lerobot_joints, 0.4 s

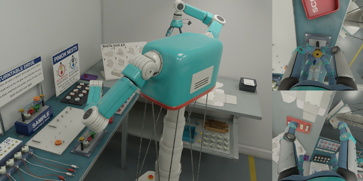R joints 58 88 -27 120 110 -109 -39, 340 -375 438, 1 1 -100, 0 100 1, 126, tips 0 -73 123, 72 0 123, 0 72 123, -72 0 123. L joints 5 50 -25 122 47 -97 121, 303 336 84, 0 0 -100, -19 -98 0, 24, tips 0 18 123, 19 0 123, 0 -19 124, -19 0 123. Torso joints 557. Base. Camera -705 1066 925, 62 -64 -46, -70 -71 5
{"right_j1.pos": 58.2, "right_j2.pos": 88.2, "right_j3.pos": -27.3, "right_j4.pos": 119.8, "right_j5.pos": 110.4, "right_j6.pos": -108.8, "right_j7.pos": -38.9, "right_grip.pos": 100, "right_thumb_x.pos": 0.0, "right_thumb_y.pos": -72.6, "right_thumb_z.pos": 123.2, "right_index_x.pos": 72.4, "right_index_y.pos": 0.0, "right_index_z.pos": 123.3, "right_middle_x.pos": 0.0, "right_middle_y.pos": 72.4, "right_middle_z.pos": 123.3, "right_ring_x.pos": -72.4, "right_ring_y.pos": 0.0, "right_ring_z.pos": 123.3, "left_j1.pos": 5.2, "left_j2.pos": 49.8, "left_j3.pos": -25.2, "left_j4.pos": 122.4, "left_j5.pos": 46.8, "left_j6.pos": -97.4, "left_j7.pos": 121.0, "left_grip.pos": 19, "left_thumb_x.pos": 0.0, "left_thumb_y.pos": 17.9, "left_thumb_z.pos": 123.1, "left_index_x.pos": 18.7, "left_index_y.pos": 0.0, "left_index_z.pos": 122.8, "left_middle_x.pos": 0.0, "left_middle_y.pos": -19.1, "left_middle_z.pos": 123.6, "left_ring_x.pos": -19.3, "left_ring_y.pos": 0.0, "left_ring_z.pos": 123.1, "t1.pos": 557.1, "forward.pos": 0.0, "left.pos": 0.0, "turn_left.pos": 0.0}

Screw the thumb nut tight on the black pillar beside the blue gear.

{"right_j1.pos": 58.1, "right_j2.pos": 88.2, "right_j3.pos": -27.4, "right_j4.pos": 119.7, "right_j5.pos": 110.4, "right_j6.pos": -108.8, "right_j7.pos": -38.9, "right_grip.pos": 100, "right_thumb_x.pos": 0.0, "right_thumb_y.pos": -72.5, "right_thumb_z.pos": 123.2, "right_index_x.pos": 72.3, "right_index_y.pos": 0.0, "right_index_z.pos": 123.3, "right_middle_x.pos": 0.0, "right_middle_y.pos": 72.3, "right_middle_z.pos": 123.3, "right_ring_x.pos": -72.3, "right_ring_y.pos": 0.0, "right_ring_z.pos": 123.3, "left_j1.pos": 9.2, "left_j2.pos": 56.1, "left_j3.pos": -32.3, "left_j4.pos": 122.2, "left_j5.pos": 50.9, "left_j6.pos": -91.5, "left_j7.pos": 90.7, "left_grip.pos": 5, "left_thumb_x.pos": 0.0, "left_thumb_y.pos": 9.9, "left_thumb_z.pos": 119.0, "left_index_x.pos": 6.4, "left_index_y.pos": 0.0, "left_index_z.pos": 116.7, "left_middle_x.pos": 0.0, "left_middle_y.pos": -4.9, "left_middle_z.pos": 116.3, "left_ring_x.pos": -6.0, "left_ring_y.pos": 0.0, "left_ring_z.pos": 116.9, "t1.pos": 557.1, "forward.pos": 0.0, "left.pos": 0.0, "turn_left.pos": 0.0}
